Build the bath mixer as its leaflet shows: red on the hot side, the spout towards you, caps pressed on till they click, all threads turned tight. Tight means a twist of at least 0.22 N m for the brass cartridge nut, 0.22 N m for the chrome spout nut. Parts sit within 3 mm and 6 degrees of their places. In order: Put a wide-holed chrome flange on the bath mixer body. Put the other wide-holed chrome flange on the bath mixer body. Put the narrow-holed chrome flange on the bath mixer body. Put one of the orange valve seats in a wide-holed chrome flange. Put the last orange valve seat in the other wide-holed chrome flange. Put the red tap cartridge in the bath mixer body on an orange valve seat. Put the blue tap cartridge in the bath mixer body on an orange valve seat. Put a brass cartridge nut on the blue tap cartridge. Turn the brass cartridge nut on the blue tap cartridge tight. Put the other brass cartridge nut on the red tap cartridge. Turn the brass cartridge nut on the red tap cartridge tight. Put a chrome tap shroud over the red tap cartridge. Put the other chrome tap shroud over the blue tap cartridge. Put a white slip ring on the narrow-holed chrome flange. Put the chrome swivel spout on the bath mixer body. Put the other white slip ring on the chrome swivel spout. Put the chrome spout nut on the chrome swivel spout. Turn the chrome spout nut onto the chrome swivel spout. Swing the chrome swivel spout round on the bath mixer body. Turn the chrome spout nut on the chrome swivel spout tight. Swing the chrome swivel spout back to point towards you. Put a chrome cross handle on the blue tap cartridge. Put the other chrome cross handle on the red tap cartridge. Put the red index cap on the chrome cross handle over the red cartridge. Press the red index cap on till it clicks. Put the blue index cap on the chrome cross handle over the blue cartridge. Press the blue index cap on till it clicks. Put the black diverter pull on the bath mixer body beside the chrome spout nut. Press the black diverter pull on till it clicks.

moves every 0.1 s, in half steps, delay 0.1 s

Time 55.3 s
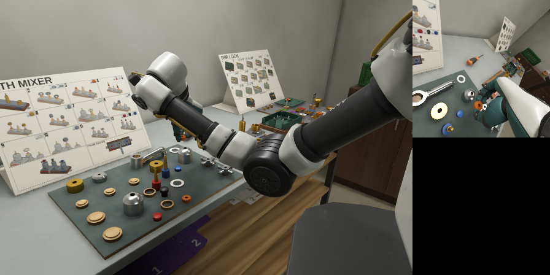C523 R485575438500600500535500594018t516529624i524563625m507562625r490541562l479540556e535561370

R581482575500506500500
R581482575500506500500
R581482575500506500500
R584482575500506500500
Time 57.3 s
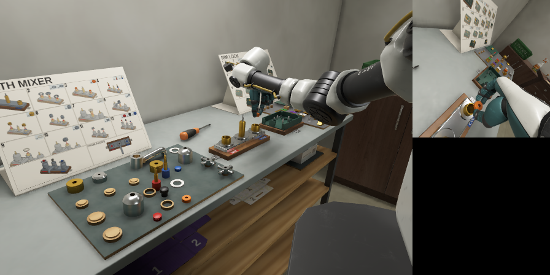C523 R548578498500600500549500587017t515529624i524562625m506562625r490542560l479541554e570537402

hold
hold
hold
hold
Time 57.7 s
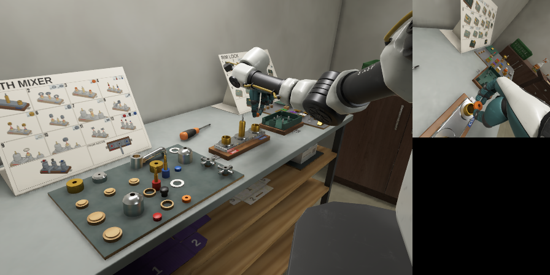C523 R548578498500600500549500587017t516529624i524561625m506561625r490542560l478540555e570537402

hold
hold
hold
R500494494
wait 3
R504514496501500501500
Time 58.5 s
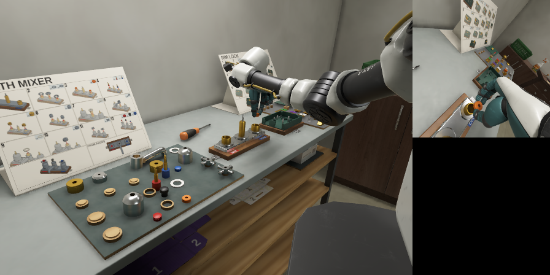C523 R548577498500600500549500587017t516529624i524561625m506561625r490542560l478540555e570537402

R504530496
R504536496501500501500
R503528497503500500500
R501518496503500500500
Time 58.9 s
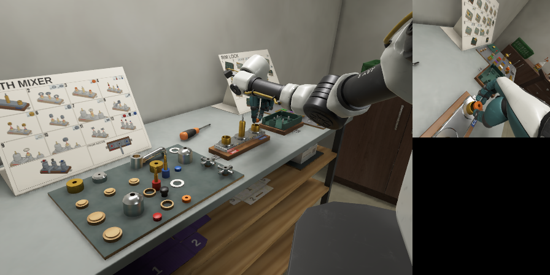C523 R548584498500600501549499587017t516529624i524561625m506561625r490542560l478540555e570539401

R500512494
hold
R501498496
hold
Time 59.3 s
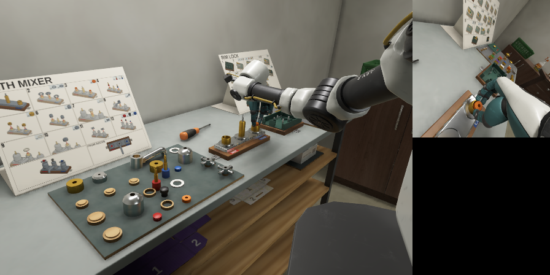C523 R548587498500600502549499587017t516529624i524561625m506561625r490542560l478540555e569541400

Rt499503499m500497499
Rt500501500m500499500
Rt500499500i500501500m500501500
Rt500497500i500504500m500504500
Rt500497500
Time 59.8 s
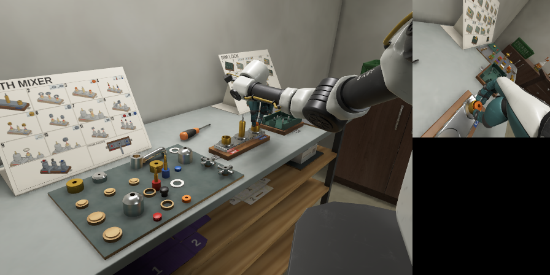C523 R548587498500600502549499587018t516528625i524561625m506561625r490542560l478540555e569541400

Ri500503500m500503500
Rt500499500m500502500
R501496496t500501500i500502500m500503500r500500501l500500501
Rt500501500r500500502l501499502
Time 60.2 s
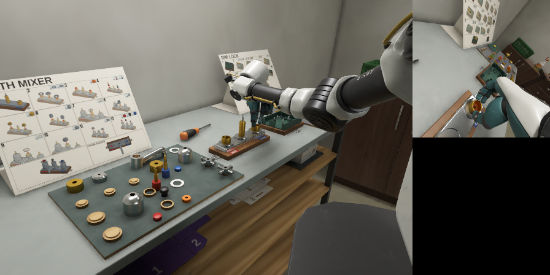C523 R548587498500600502549499587024t515526625i524565625m506565625r490542560l478540555e569541400

Rl501499503
Rr500500502
Rr500500502l500500502
Rr500500502l500500502
R501492496t499497500i500503500m500503500
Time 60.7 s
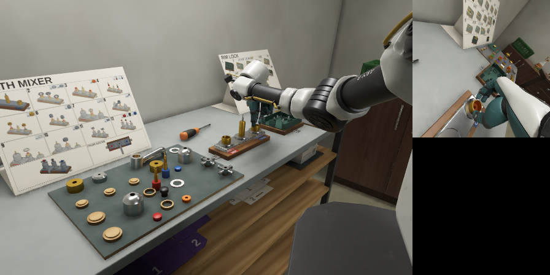C523 R548587498500600502549499587026t516526625i524567625m506567625r490541564l479539558e569541400

R497474494r500499501
R486454489500498500500m500502500r500499501
R458450475500494500500t500499500
R426456461500488500500r500499501
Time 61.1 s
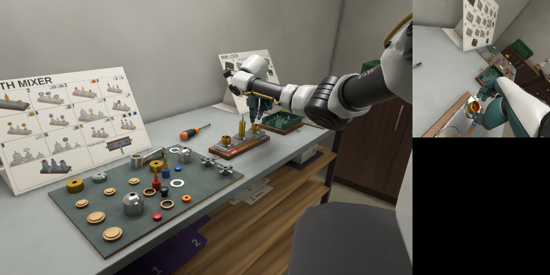C523 R546581497500600502548499588031t515524625i524570625m506570625r490541565l478539559e570540401

R408462454499486499500
R405464451497486500500
R405468448497486500500
R409476444499484501500
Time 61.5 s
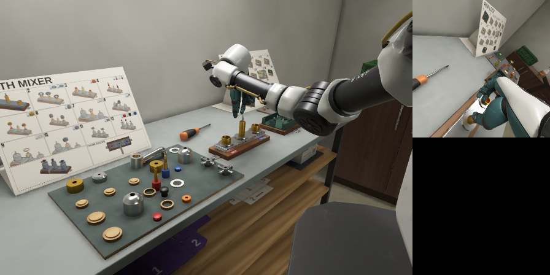C523 R527574488500600501540499592031t515524625i524570625m506570625r490540566l478539559e564542399

R414486437500480500500
R416496431500476500500
R422508425500474500500
R428516420500474500500
